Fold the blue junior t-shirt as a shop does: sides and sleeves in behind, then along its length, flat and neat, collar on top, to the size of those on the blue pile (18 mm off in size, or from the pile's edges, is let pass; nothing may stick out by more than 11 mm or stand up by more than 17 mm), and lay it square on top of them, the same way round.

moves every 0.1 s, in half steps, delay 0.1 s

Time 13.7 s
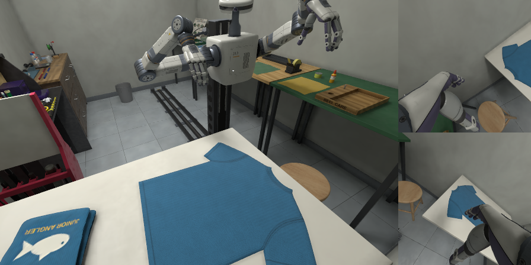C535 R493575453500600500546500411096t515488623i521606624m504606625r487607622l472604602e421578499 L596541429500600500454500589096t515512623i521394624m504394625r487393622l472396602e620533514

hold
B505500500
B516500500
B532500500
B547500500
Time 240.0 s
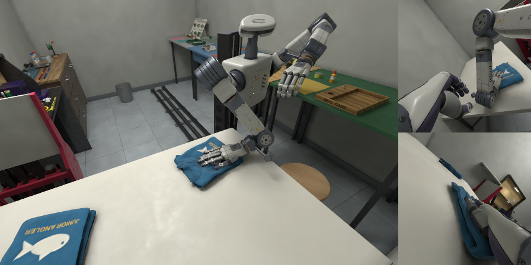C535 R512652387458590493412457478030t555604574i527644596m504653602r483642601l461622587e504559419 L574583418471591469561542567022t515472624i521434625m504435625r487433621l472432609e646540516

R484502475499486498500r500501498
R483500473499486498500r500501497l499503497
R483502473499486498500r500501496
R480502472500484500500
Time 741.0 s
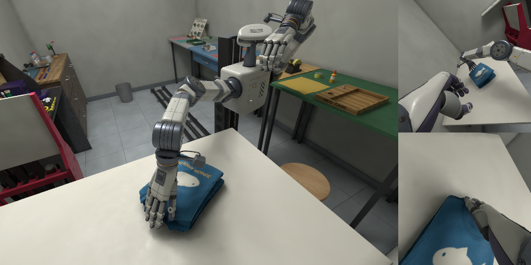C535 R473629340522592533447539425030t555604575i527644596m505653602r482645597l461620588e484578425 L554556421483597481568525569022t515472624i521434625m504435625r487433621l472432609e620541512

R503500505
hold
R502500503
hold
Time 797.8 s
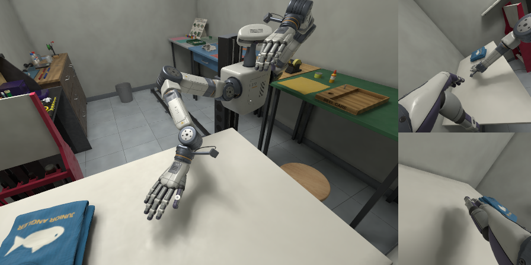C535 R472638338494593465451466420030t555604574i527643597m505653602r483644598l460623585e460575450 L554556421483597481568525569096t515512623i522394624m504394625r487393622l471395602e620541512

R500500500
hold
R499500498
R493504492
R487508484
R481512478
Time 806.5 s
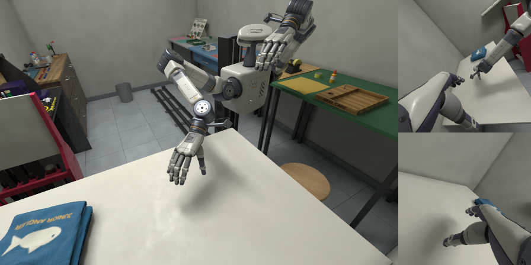C535 R484624358494593465450466420094t532501626i521610622m504611625r487613620l470607600e461560464 L554556421483597481568525569096t515512623i522394624m504394625r487393622l471395602e620541512

Rt489491497
Rr500499500
hold
hold
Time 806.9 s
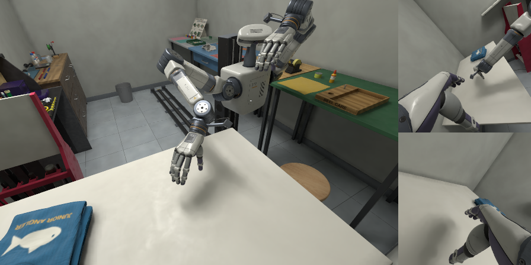C535 R484624358494593465450466420096t516488623i521606624m504607625r488607622l472601604e461560464 L554556421483597481568525569096t515512623i522394624m504394625r487393622l471395602e620541512

hold
hold
hold
hold
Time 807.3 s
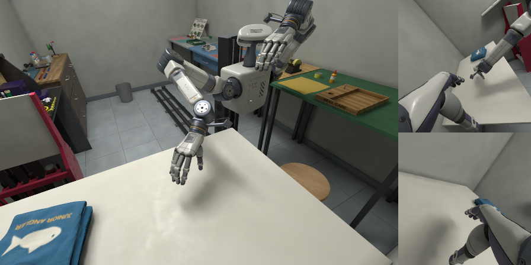C535 R484624358494593465450466420096t515488623i521606624m504607625r488607622l473601604e461560464 L554556421483597481568525569096t515512623i522394624m504394625r487393622l471395602e620541512

hold
hold
hold
hold
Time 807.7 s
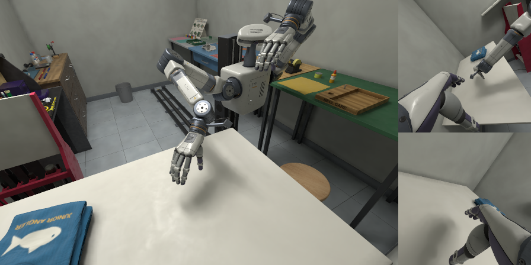C535 R484624358494593465450466420096t515488623i521606624m504607625r488607622l473601604e461560464 L554556421483597481568525569096t515512623i522394624m504394625r487393622l471395602e620541512

done
